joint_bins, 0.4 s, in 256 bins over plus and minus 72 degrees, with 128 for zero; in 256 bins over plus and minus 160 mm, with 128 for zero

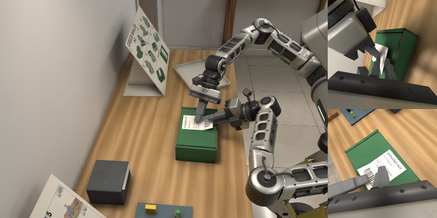R joints 117 33 -111 93 -60 48 -13, 518 -31 949, 26 54 -80, 90 -43 0, 0. L joints 87 19 -81 123 -149 95 -1, 466 -22 954, 85 -19 -49, -50 1 -87, 13. Torso joints 275. Base. Camera 523 795 1688, 11 -76 -64, -99 -12 -3

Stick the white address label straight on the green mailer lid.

128 128 128 128 128 128 128 1 135 130 127 136 135 132 134 81 129 128 128 128
